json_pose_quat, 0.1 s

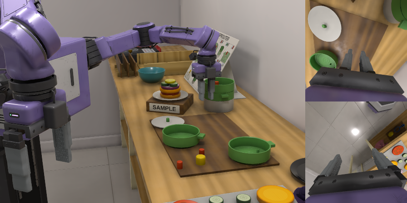R 468 -501 249, 0 0 -100, 0 100 0, 94. L 490 363 118, 0 0 -100, 78 63 0, 25. Base. Camera 867 -954 543, -39 87 -31, 92 40 -3
{"right": {"position": [0.468, -0.501, 0.249], "rotation": [0.000, 0.000, 1.000, 0.000], "gripper": 0.094}, "left": {"position": [0.490, 0.363, 0.118], "rotation": [0.000, -0.429, -0.903, -0.002], "gripper": 0.025}, "base": [0.000, 0.000, 0.000]}

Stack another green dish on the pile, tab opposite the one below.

{"left": {"position": [0.498, 0.292, 0.103], "rotation": [0.000, -0.437, -0.899, -0.002]}}
